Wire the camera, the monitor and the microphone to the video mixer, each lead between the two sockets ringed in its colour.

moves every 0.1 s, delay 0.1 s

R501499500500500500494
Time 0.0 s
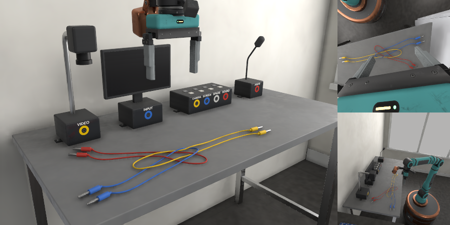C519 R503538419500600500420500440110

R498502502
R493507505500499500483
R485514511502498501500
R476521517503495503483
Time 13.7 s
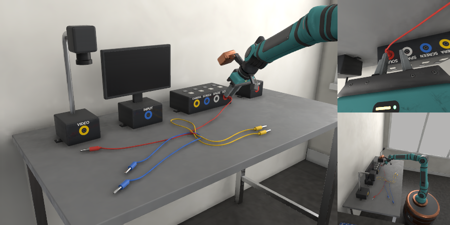C519 R564594580463580546422500437032

R448489443501487501500
R443492441501485501500
R441494441501483502500
R440496441501481502500
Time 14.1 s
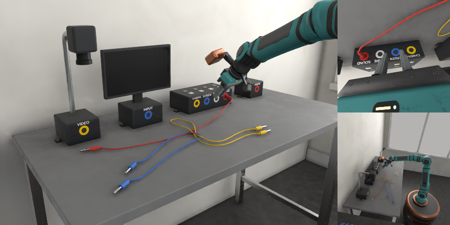C519 R546591561455580541433501425032

R439497442501480502500
R438498443501479502500
R438498443500479503500
R439498443500479503500
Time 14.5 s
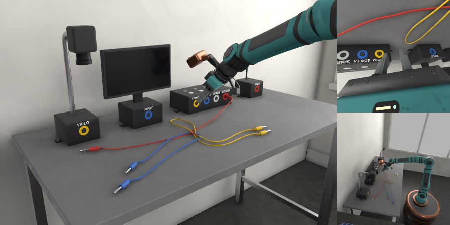C519 R526591542446578530452501412032

R439499443500478503500
R439499444501478503500
R439500444500478503500
R439500444500478503500
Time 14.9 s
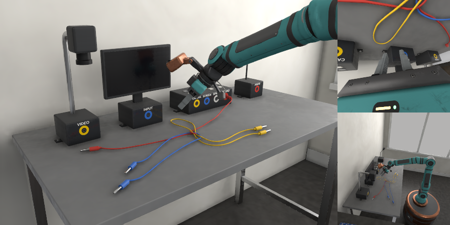C519 R506591523438577517475501403032

R438501444500478503500
R438501444500478503500
R438501445499479503500
R438502445499480503500
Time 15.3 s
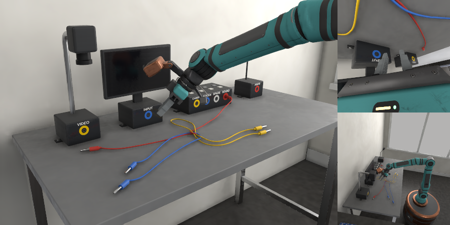C519 R486592505434575501499501400032

R437502446499482503500
R436504446499483503500
R437506450499485503500
R440507455499487502500
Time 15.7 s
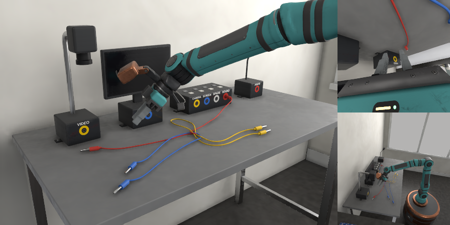C519 R465593487433573487519500402032

R446508463499490502500
R454509472499493501500
R465508481
R475506489500498501500
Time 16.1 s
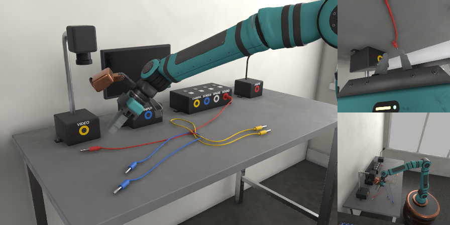C519 R448596476434573480528500404032

R486503494
hold
hold
hold
